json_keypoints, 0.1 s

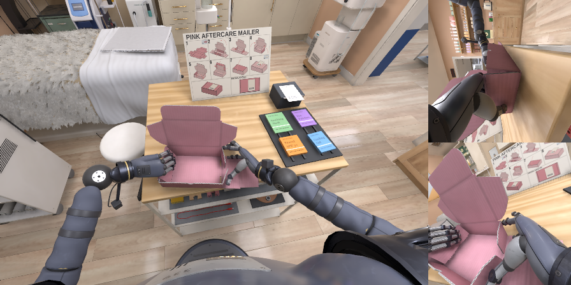R 433 -87 918, 12 88 -45, 99 -11 4, 96, tips 13 -37 106, 21 109 123, 4 153 102, -13 131 104, -24 81 110. L 464 118 918, 70 -35 -62, 32 93 -17, 18, tips 14 -29 124, 21 -65 125, 3 -60 126, -12 -57 122, -28 -60 109. Base. Head -8 54. Camera 122 -10 1481, 58 -8 -81, -14 -99 0
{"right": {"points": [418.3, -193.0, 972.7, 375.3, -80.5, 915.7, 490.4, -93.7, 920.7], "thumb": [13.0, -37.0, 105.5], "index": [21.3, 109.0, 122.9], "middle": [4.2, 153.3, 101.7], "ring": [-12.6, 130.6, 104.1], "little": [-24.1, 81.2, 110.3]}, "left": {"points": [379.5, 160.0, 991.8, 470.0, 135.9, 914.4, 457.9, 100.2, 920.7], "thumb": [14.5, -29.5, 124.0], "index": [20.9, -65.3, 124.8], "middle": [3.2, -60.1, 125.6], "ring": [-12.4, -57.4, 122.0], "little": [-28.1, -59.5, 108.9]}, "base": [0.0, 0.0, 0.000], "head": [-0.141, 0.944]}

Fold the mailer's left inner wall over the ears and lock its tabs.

{"right": {"points": [417.2, -192.2, 969.0, 373.2, -79.6, 913.1, 488.4, -92.7, 916.2], "thumb": [13.2, -37.0, 105.6], "index": [20.8, 108.6, 122.9], "ring": [-12.5, 131.4, 103.9], "little": [-30.1, 80.6, 109.7]}, "left": {"points": [379.4, 159.3, 995.2, 467.5, 128.2, 919.1, 460.3, 106.7, 923.0], "thumb": [18.9, -61.5, 110.4], "index": [20.0, -50.7, 119.7], "middle": [4.3, -47.2, 120.6], "ring": [-12.4, -57.1, 121.9], "little": [-28.0, -59.5, 108.9]}}
